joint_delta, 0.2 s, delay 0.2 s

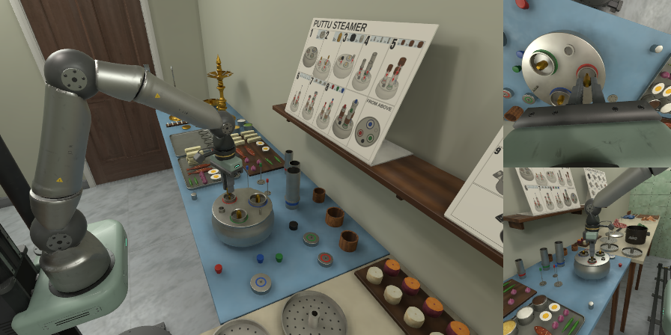R joints -9 17 -1 109 0 54 -12, 498 65 990, 0 0 -100, -34 94 0, 15. Torso joints 493. Base. Camera 320 -647 1510, 30 80 -52, 93 -37 -4

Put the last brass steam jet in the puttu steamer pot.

R500515501515500470501485 B500500500
